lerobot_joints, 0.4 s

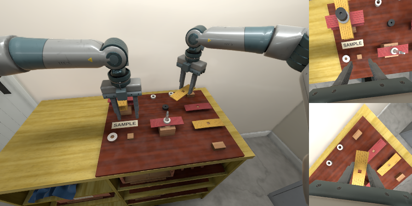R joints 108 39 -107 91 -77 84 -76, 662 -249 155, 1 0 -100, -82 -58 -1, 48. L joints 104 25 -94 114 -78 87 -91, 506 51 161, 0 0 -100, 0 -100 0, 62. Torso joints 696. Base. Camera 139 -12 558, 73 -10 -67, -13 -99 0
{"right_j1.pos": 107.7, "right_j2.pos": 38.6, "right_j3.pos": -106.6, "right_j4.pos": 90.6, "right_j5.pos": -77.0, "right_j6.pos": 84.3, "right_j7.pos": -75.8, "right_grip.pos": 37, "left_j1.pos": 103.5, "left_j2.pos": 24.6, "left_j3.pos": -93.6, "left_j4.pos": 114.4, "left_j5.pos": -78.3, "left_j6.pos": 86.8, "left_j7.pos": -90.9, "left_grip.pos": 48, "t1.pos": 696.3, "forward.pos": 0.0, "left.pos": 0.0, "turn_left.pos": 0.0}

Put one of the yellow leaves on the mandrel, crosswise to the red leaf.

{"right_j1.pos": 110.1, "right_j2.pos": 36.2, "right_j3.pos": -103.7, "right_j4.pos": 104.1, "right_j5.pos": -74.9, "right_j6.pos": 84.6, "right_j7.pos": -80.9, "right_grip.pos": 37, "left_j1.pos": 97.2, "left_j2.pos": 35.4, "left_j3.pos": -98.0, "left_j4.pos": 121.5, "left_j5.pos": -87.2, "left_j6.pos": 83.9, "left_j7.pos": -94.5, "left_grip.pos": 48, "t1.pos": 696.4, "forward.pos": 0.1, "left.pos": 0.0, "turn_left.pos": 0.0}
